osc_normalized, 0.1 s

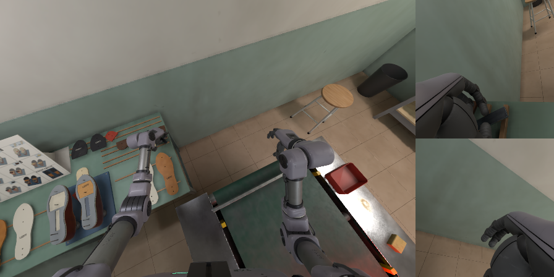R 430 -310 1057, 0 0 -100, 100 0 0, 71, tips 15 4 125, 24 89 125, 5 89 125, -11 40 66, -27 38 59. L 579 276 818, 1 0 -100, -87 49 -1, 3, tips 15 -32 108, 22 -57 110, 5 -44 65, -12 -41 58, -27 -38 53. Base. Camera 218 -2 1652, 39 -2 -92, -4 -100 0

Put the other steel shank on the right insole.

[0.000, 0.000, 0.000, 0.000, 0.000, 0.000, -0.47, 0.000, 0.000, 0.000, 0.000, 0.000, 0.000, 0.000, 0.000, 0.000, 0.000, 0.000, 0.000, 0.000, 0.000, 0.000, 0.000, 0.000, 0.000, 0.000, 0.000, 0.000, 1.00, 0.000, 0.000, 0.000, 0.000, 0.000, 0.000, 0.000, 0.000, 0.000, 0.000, 0.000, 0.000, 0.000, 0.000, 0.000, 0.000, 0.000, 0.000]
